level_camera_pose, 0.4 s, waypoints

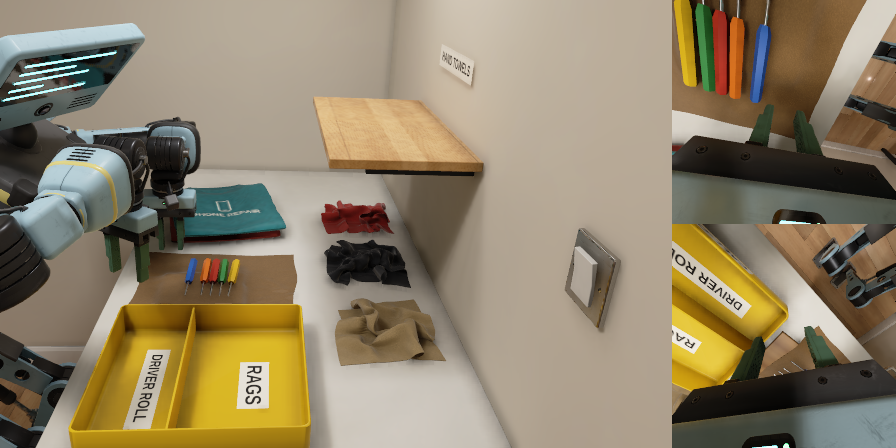R -342 528 966, -1 100 0, -88 -1 48, 56. L -332 595 1216, 0 100 1, -99 0 -11, 29. Base. Camera 661, 2 40 92, 100 -5 0
R415632491499600500412499548056 L417649554500600501401500489029 B500500500

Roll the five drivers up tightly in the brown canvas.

R413637506499600500403499522043 L412650557500600501401500489032
